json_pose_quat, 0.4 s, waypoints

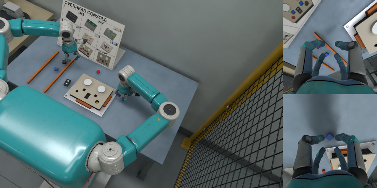R 446 -122 50, 0 1 -100, -56 83 0, 40, tips 0 -27 123, 27 0 123, 0 27 123, -27 0 123. L 484 255 108, -1 1 -100, 6 -100 -1, 40, tips 0 27 123, 26 0 123, 0 -27 123, -26 0 123. Base. Camera -126 -381 1166, 49 14 -86, 45 -88 12
{"right": {"position": [0.446, -0.122, 0.050], "rotation": [0.002, -0.291, 0.957, 0.002], "gripper": 0.040, "thumb": [0.000, -0.027, 0.123], "index": [0.027, 0.000, 0.123], "middle": [0.000, 0.027, 0.123], "ring": [-0.027, 0.000, 0.123]}, "left": {"position": [0.484, 0.255, 0.108], "rotation": [0.006, -1.000, -0.030, 0.005], "gripper": 0.040, "thumb": [0.000, 0.027, 0.123], "index": [0.026, 0.000, 0.123], "middle": [0.000, -0.027, 0.123], "ring": [-0.026, 0.000, 0.123]}, "base": [0.000, 0.000, 0.000]}

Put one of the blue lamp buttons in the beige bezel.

{"right": {"position": [0.447, -0.121, 0.026], "rotation": [0.000, -0.336, 0.942, -0.001], "gripper": 0.030, "thumb": [0.000, -0.022, 0.123], "index": [0.022, 0.000, 0.123], "middle": [0.000, 0.022, 0.122], "ring": [-0.023, 0.000, 0.123]}}
